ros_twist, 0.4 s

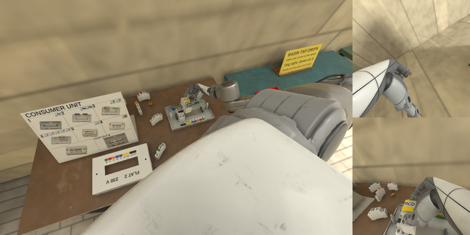R 412 -425 155, 30 60 -75, 89 -45 0, 24, tips 14 22 134, 18 76 136, 7 49 68, -11 46 60. L 378 538 671, 84 -53 7, -54 -84 7, 104, tips 9 10 133, 25 -112 135, 6 -113 135, -11 -113 131. Base. Head -43 58. Camera 101 -47 758, 38 -36 -85, -69 -73 0

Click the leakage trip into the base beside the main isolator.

right_twist: {linear: {x: -0.002, y: -0.005, z: -0.012}, angular: {x: 0.01, y: 0.01, z: -0.03}}
right_gripper: {position: 0.009}
right_thumb: {thumb_x: 0.000, thumb_y: 0.000, thumb_z: 0.000}
right_index: {index_x: 0.000, index_y: 0.000, index_z: 0.000}
right_middle: {middle_x: 0.000, middle_y: 0.000, middle_z: 0.000}
right_ring: {ring_x: 0.000, ring_y: 0.000, ring_z: 0.000}
left_twist: {linear: {x: 0.000, y: 0.000, z: 0.000}, angular: {x: 0.00, y: 0.00, z: 0.00}}
left_gripper: {position: 0.104}
left_thumb: {thumb_x: 0.000, thumb_y: 0.000, thumb_z: 0.000}
left_index: {index_x: 0.000, index_y: 0.000, index_z: 0.000}
left_middle: {middle_x: 0.000, middle_y: 0.000, middle_z: 0.000}
left_ring: {ring_x: 0.000, ring_y: 0.000, ring_z: 0.000}
cmd_vel: {linear: {x: 0.000, y: 0.000}, angular: {z: 0.000}}
head: {pan: 0.00, tilt: 0.00}
